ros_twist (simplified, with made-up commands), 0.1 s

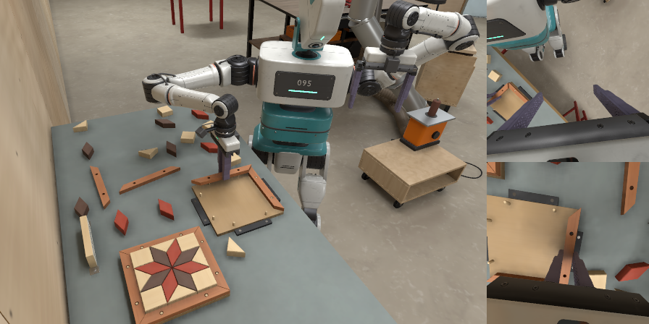R 375 -246 900, 0 -1 -100, -85 -52 0, 23. L 316 198 1172, 0 0 -100, 0 100 0, 128. Base. Camera 1266 -131 1657, -79 -5 -62, -9 99 4

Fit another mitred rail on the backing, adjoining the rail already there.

right_twist: {linear: {x: 0.001, y: 0.002, z: -0.023}, angular: {x: 0.00, y: 0.00, z: 0.00}}
right_gripper: {position: 0.013}
left_twist: {linear: {x: 0.000, y: 0.000, z: 0.000}, angular: {x: 0.00, y: 0.00, z: 0.00}}
left_gripper: {position: 0.128}
cmd_vel: {linear: {x: 0.000, y: 0.000}, angular: {z: 0.00}}
